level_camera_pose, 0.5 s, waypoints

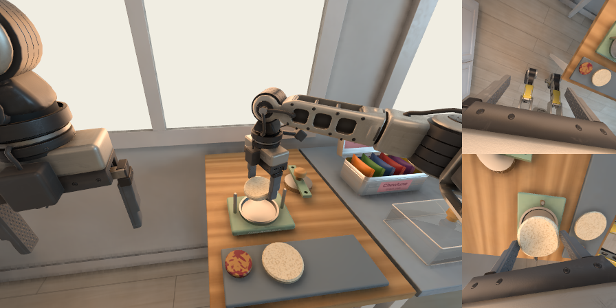R 79 335 407, 0 100 0, 46 0 -89, 82. L -184 210 168, 0 100 0, 95 0 30, 110. Base. Camera 1231, 0 52 86, 100 0 0
R520584352500600500546500411082 L454552292500600500595500530110 B500500500

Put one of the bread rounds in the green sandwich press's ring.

R520599352500600501546501411082
